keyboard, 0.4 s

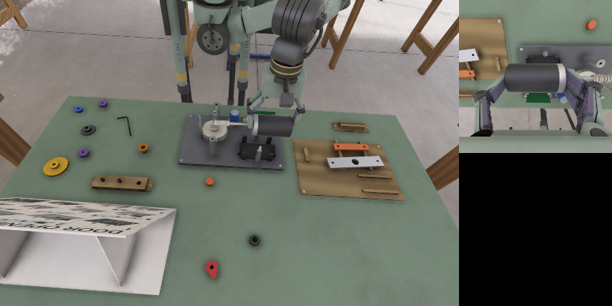R 127 418 421, 2 100 0, -100 2 4, 100. Base. Camera 1411, 3 80 60, 100 -4 0

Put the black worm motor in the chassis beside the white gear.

> a16 f27 w7 x11
